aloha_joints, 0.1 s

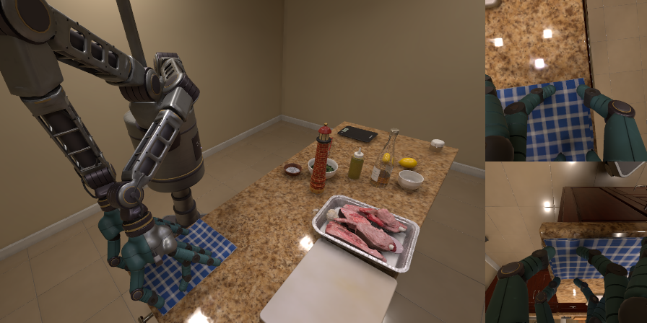R joints 95 34 -3 139 -39 -32 -105, 56 -630 943, 23 -23 -95, 70 71 0, 49, tips 0 -40 232, 37 165 206, 0 37 235, -37 164 207. L joints -63 108 48 52 -92 55 161, 185 -751 943, 24 -29 -93, -78 -62 -1, 49, tips 0 40 232, 37 -163 207, 0 -37 234, -37 -164 207. Torso joints 323. Camera 466 -1155 1679, -4 84 -53, 100 1 -6
[-1.095, 1.883, 0.834, 0.900, -1.598, 0.966, 2.814, 0.25, 0.000, 0.040, 0.232, 0.037, -0.163, 0.207, 0.000, -0.037, 0.234, -0.037, -0.164, 0.207, 1.657, 0.590, -0.060, 2.434, -0.683, -0.552, -1.831, 0.24, 0.000, -0.040, 0.232, 0.037, 0.165, 0.206, 0.000, 0.037, 0.235, -0.037, 0.164, 0.207, 0.323]

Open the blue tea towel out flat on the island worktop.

[-1.095, 1.884, 0.835, 0.899, -1.597, 0.966, 2.812, 0.20, 0.000, 0.036, 0.232, 0.037, -0.164, 0.207, 0.000, -0.033, 0.234, -0.037, -0.164, 0.206, 1.657, 0.592, -0.059, 2.432, -0.683, -0.552, -1.830, 0.19, 0.000, -0.036, 0.232, 0.037, 0.164, 0.206, 0.000, 0.031, 0.235, -0.037, 0.164, 0.206, 0.323]
